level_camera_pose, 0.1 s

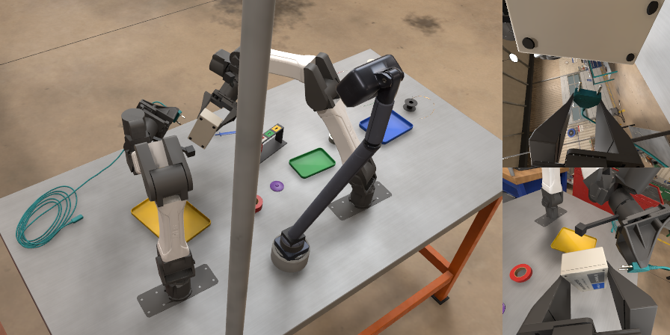R -57 1026 1180, -51 51 -69, -86 -38 35, 60. L -160 1034 1211, 22 7 97, -43 90 3, 40. Camera 1227, 4 71 70, 100 -6 0
R486756545449551431414462535060 L460759553522507597457590503040

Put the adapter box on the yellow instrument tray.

R486755545447546429416464540050 L460758553522502598460592507030
